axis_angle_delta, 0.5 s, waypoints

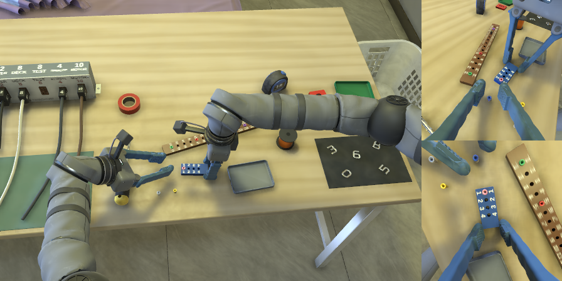R 588 37 16, 4 7 -100, 86 -50 0, 28. L 644 144 40, 0 -82 -57, -100 0 0, 24. Camera 175 340 942, 44 -31 -84, -52 -86 5

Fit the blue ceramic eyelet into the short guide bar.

right position: 0.0 0.0 0.0; rotation: 0.98 -0.18 0.07 0.1; gripper: 2.0
left position: 0.1 -0.1 -1.6; gripper: 1.6
